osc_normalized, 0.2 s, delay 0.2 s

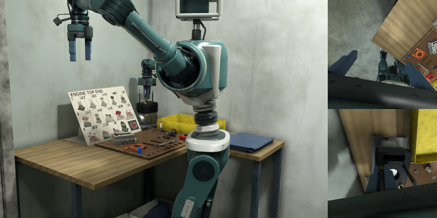R 436 -672 1010, 0 0 -100, -95 30 0, 11. L 429 231 1283, 0 0 -100, 0 -100 0, 110. Base. Camera -190 1443 1330, 23 -96 -18, -97 -24 2

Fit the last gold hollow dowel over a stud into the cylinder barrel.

[0.005, 0.002, -0.051, 0.000, 0.000, 0.000, 1.00, 0.000, 0.000, 0.000, 0.000, 0.000, 0.000, -1.00, 0.000, 0.000, 0.000]
